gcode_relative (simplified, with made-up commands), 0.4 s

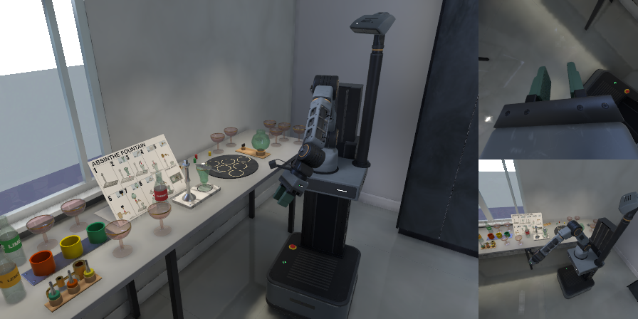R 596 -19 213, 40 -41 -82, -72 -69 -1, 31. Base. Camera 1553 315 811, -81 -42 -40, -45 89 -2

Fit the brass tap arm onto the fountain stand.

M100 (base) 61.4 -2.9 -5.4
